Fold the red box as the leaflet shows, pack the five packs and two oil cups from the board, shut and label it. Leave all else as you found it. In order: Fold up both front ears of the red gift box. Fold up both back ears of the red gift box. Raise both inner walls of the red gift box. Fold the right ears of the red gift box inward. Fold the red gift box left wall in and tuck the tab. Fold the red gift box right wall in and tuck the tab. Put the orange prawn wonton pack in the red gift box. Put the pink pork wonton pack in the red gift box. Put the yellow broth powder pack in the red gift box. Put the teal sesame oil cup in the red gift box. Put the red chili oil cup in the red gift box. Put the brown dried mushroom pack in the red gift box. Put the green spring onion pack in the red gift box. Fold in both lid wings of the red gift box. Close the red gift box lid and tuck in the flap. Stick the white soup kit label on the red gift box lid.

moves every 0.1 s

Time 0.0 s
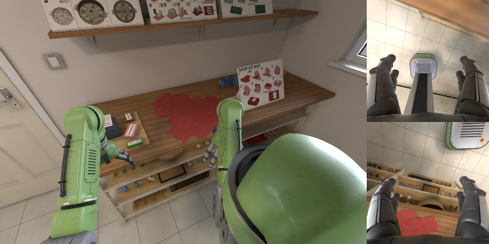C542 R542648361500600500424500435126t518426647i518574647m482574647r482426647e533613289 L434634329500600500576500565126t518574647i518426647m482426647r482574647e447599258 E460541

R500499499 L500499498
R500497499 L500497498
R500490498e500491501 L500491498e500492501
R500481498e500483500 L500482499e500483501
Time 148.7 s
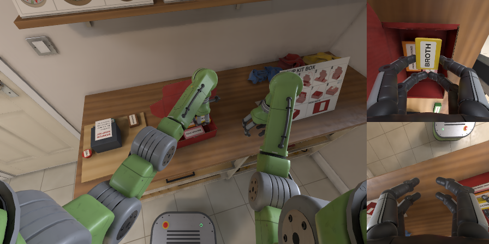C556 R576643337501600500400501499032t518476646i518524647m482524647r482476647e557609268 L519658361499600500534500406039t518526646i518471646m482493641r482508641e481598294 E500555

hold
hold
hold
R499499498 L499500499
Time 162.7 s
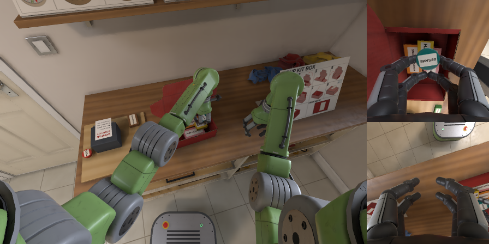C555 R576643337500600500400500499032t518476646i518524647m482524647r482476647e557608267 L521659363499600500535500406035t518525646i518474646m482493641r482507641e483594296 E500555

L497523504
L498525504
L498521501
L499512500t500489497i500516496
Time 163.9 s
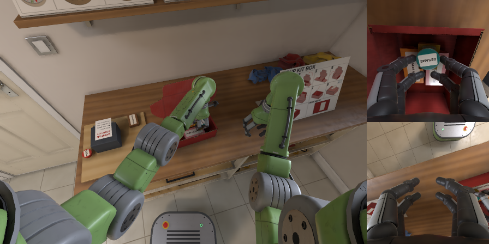C556 R576643337500600500400500499032t518476646i518524647m482524647r482476647e557608267 L520670365499600500535500406049t518532647i518467646m482483643r482517643e483598297 E500555

Lt500501500i500499500m500486503r500514503
Li500502500m500492501r500508501
Lm500496501r500504501
hold
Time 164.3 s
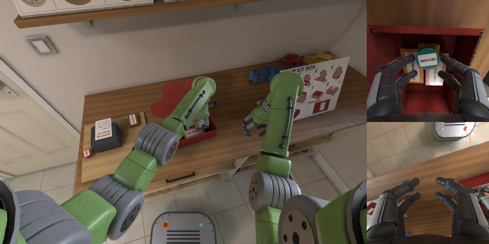C555 R576643337500600500400500499032t518476646i518524647m482524647r482476647e557608267 L520670365499600500535500406051t518533647i518466646m482469646r482531646e483598298 E500555

hold
Lm500499500r500501500
hold
L498499498
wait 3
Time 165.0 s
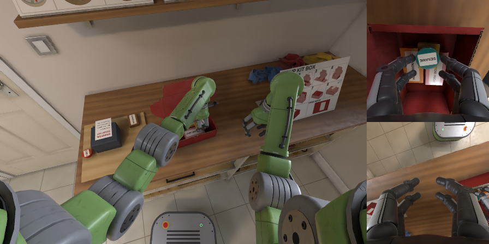C555 R576643337500600500400500499032t518476646i518524647m482524647r482476647e557608267 L520670365499600500535500406050t518533647i518467646m482467647r482533647e483598297 E500555

L499494499
L499488499e500499500
L499479497e499501498
L497473493t500497500i500502500m500503500r500497500e498504496
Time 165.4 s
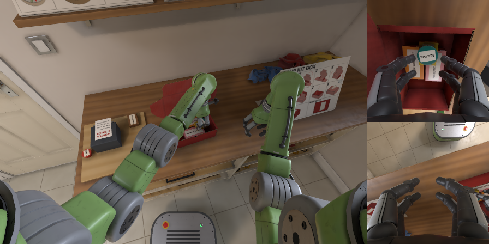C556 R576642337500600500400500499032t518476646i518524647m482524647r482476647e557608267 L520665364500600500535500406050t518533647i518467646m482467647r482533646e482598296 E500555

L488472489t500497499i500504499m500504499r500496499e492504490
L476478483t500492498i500511498m500511498r500489498e485506485
L461487478t500499500i500502500m500502500r500498500
L449495474499501500500i500498501m500498501r500502501
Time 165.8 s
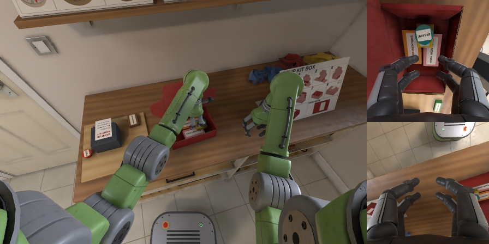C556 R576643337500600500400500499032t518476646i518524647m482524647r482476647e557608267 L511657359500600501535501406037t518527646i518474645m482474645r482526645e476602289 E500555

L442499472
L440500471499502501500
L439500471
Re500499501 L439501471e473515468
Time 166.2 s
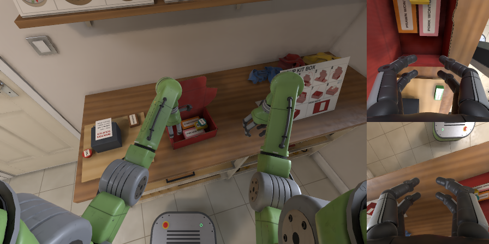C555 R576643337500600500400500499032t518476646i518524647m482524647r482476647e558608268 L485656346500600501533501406043t518530646i518470646m482470647r482530647e463607275 E500555

L440500471499501501500
L440501471
L439500475498502501500
L437501478
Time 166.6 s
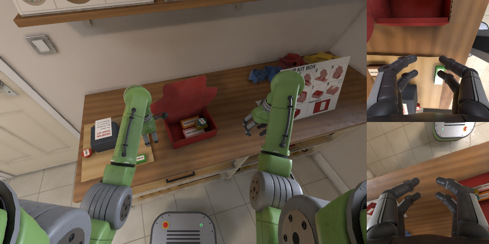C555 R576642337500600500400500499032t518476646i518524647m482524647r482476647e557607268 L464656337500600501531501405044t518530646i518470646m482470647r482530647e455610262 E500555

L436500484499502500500
L435500488
L434500491499501501500
L434500492499502501500
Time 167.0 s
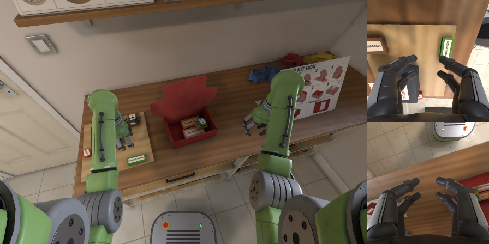C555 R576642337500600500400500499032t518476646i518524647m482524647r482476647e558607268 L435656331501600500529500404044t518530646i518470646m482470647r482530647e450611257 E500555

L433500493500502501500
L434500492
L434500492500502502500
L435499492
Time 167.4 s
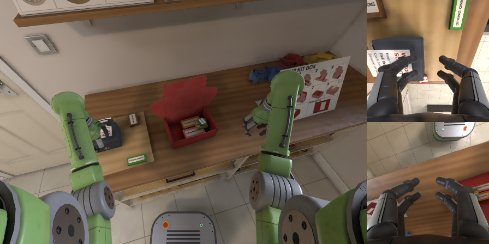C555 R576642337500600500400500499032t518476646i518524647m482524647r482476647e558607268 L408656329500600500526500404044t518530646i518470646m482470647r482530647e443611261 E500555

L437499492500502501500
L441499493
L454500494500501501500
L469500496
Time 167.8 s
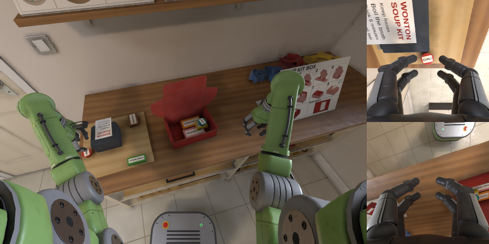C555 R576642337501600500400501499032t518476646i518524647m482524647r482476647e558607267 L389656326501600500525500403044t518530646i518470646m482470647r482530647e434611266 E500555

L485499497
hold
hold
hold
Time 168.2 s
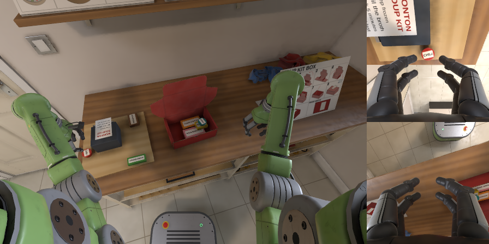C555 R576642337501600500400501499032t518476646i518524647m482524647r482476647e558607267 L385655326500600500525500403044t518530646i518470646m482470647r482530647e432611267 E500555

hold
hold
L501500499
L501500500
hold
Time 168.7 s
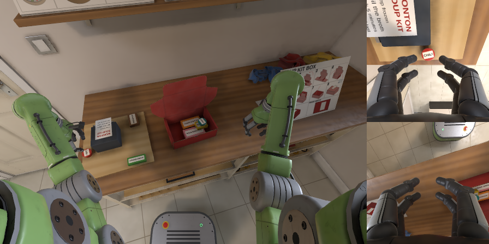C555 R576642337501600500400501499032t518476646i518524647m482524647r482476647e558607268 L385656326500600500525500403044t518530646i518470646m482470647r482530647e432611267 E500555

L501500499
hold
hold
L500508500
L500518501
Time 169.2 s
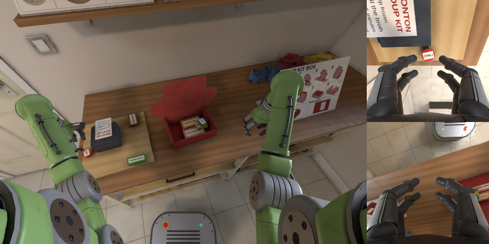C555 R576642337501600500400501499032t518476646i518524647m482524647r482476647e558607268 L385658326500600500525500403044t518530646i518470646m482470647r482530647e432612267 E500555

L499530500500501500500
L499535500
L500536499
L501532499
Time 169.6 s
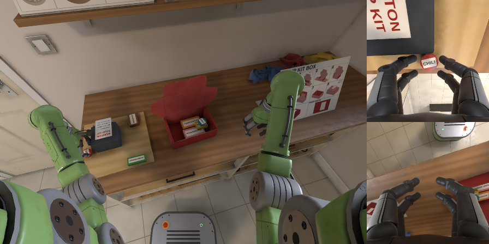C555 R576642337501600500400501499032t518476646i518524647m482524647r482476647e558607267 L385672326500600499524499403044t518530646i518470646m482470647r482530647e432618267 E500555

L501522499
L500514499
L500506499
hold
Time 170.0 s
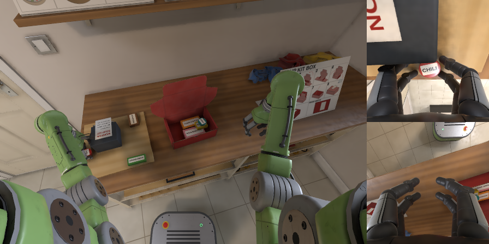C555 R576642337501600500400501499032t518476646i518524647m482524647r482476647e558607267 L385678326500600500524500403044t518530646i518470646m482470647r482530647e433621266 E500555

hold
Lt500498500i500502500m500503500r500497500
Lt500492500i500508500m500508500r500492500
Lt500488500i500512500m500512500r500488500
Lt500488500i500512500m500512500r500488500
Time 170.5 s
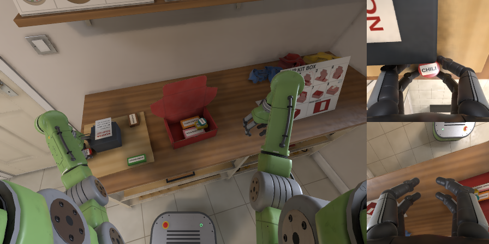C555 R576642337501600500400501499032t518476646i518524647m482524647r482476647e558607268 L385678326500600500524500403034t518524646i518475646m482475647r482525647e433621266 E500555

Lt500497499i500504499m500505499r500495499
Lt500495497i500510496m500511496r500490496
Lt500490495i500517493m500518492r500483493
Lt500488495i500517493m500518492r500482492
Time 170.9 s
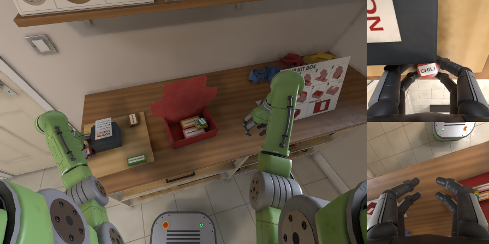C555 R576642337501600500400501499032t518476646i518524647m482524647r482476647e558607268 L385678326500600500524500403020t519518645i518482645m482483645r482518646e433621266 E500555

Li500515494m500515494r500484493
Li500514495r500484494
hold
hold
L500494499
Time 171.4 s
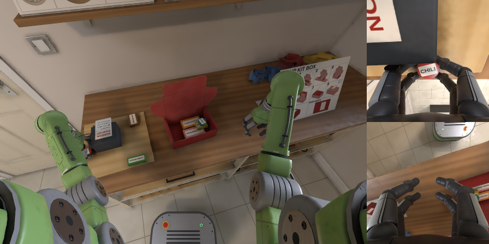C555 R576642337501600500400501499032t518476646i518524647m482524647r482476647e558607267 L385677326500600500524500403019t519518645i518483645m482483645r482517645e433621266 E500555

L501486499
L501473499
L501462499
L503453500
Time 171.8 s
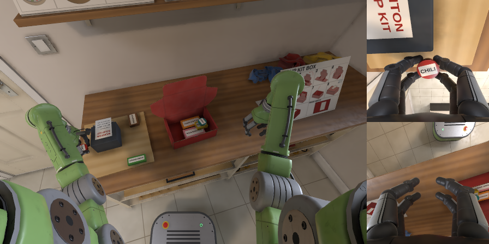C555 R576642337501600500400501499032t518476646i518524647m482524647r482476647e558607267 L385666326499600500524500403019t519517645i518483645m482483645r482517645e433617266 E500555

L507452500
L519460501500499500500
L533472502e513489496
L549486503499498499500e519499492
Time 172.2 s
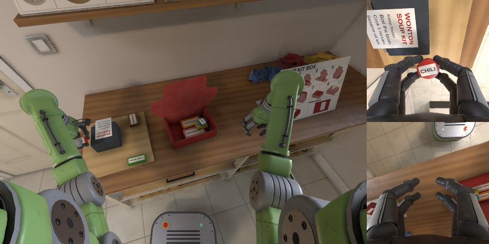C555 R576642337501600500400501499032t518476646i518524647m482524647r482476647e558607268 L394651328499600501525501403019t519517645i518483645m482483645r482517645e436609266 E500555

L560494504499498499500e522505491
L566500505499498499500e523507489
Re500499501 L567500505500498499500e521507490
L567500505500498499500e518504492
